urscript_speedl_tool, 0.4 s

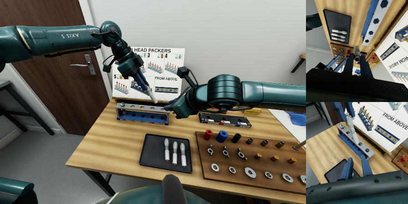R 65 280 326, -43 69 58, 65 -21 73, 23. L -33 236 399, 51 86 -8, 15 0 99, 18. Base. Head 8 39. Camera 493, 0 63 78, 100 0 0

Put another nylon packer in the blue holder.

speedl(in_tool([-0.095, -0.069, 0.029, -0.16, -0.63, 0.73]), a=5) # right
rq_move(202) # right
speedl(in_tool([0.175, 0.094, -0.013, -0.01, 0.96, -0.01]), a=5) # left
rq_move(233) # left
set_base([0.000, 0.000, 0.000])
set_head([0.00, 0.00])
